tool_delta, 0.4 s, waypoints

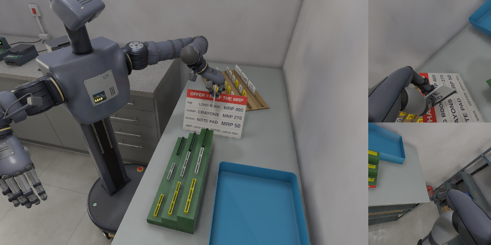R -392 486 333, 0 100 0, 61 0 -79, 96, tips 15 -12 123, 21 106 124, 4 106 125, -13 107 122, -28 104 102. L 131 555 831, 6 98 19, -99 4 11, 0, tips 15 -39 124, 24 -52 126, 6 -53 125, -10 -43 55, -22 -42 51. Base. Camera 1641, -1 66 76, 100 1 0

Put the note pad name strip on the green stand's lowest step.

R500500500t500500500 L613602525501501510500t501486495i498508497m499506497r500500500l500500500 B500500500
